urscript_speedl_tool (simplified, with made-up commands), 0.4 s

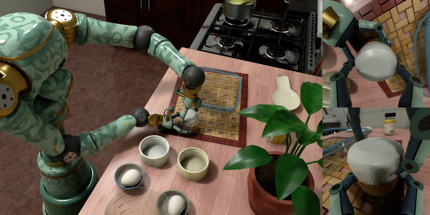R 98 752 694, 95 29 11, 12 0 -99, 58, tips 0 -33 96, 0 35 96. L 102 719 694, 0 100 0, 68 0 73, 58, tips 0 34 96, 0 -35 97. Camera 776, 1 70 72, 100 -1 0

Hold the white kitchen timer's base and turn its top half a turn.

right: speedl(in_tool([0.000, 0.000, 0.000, 0.00, 0.00, 0.00]), a=5)
right: rq_move(178)
right: set_thumb([0.000, -0.108, 0.052])
right: set_index([0.000, 0.122, 0.100])
left: speedl(in_tool([0.002, 0.000, 0.000, 0.00, 0.00, 0.18]), a=5)
left: rq_move(169)
left: set_thumb([0.000, 0.114, 0.052])
left: set_index([0.000, -0.125, 0.100])
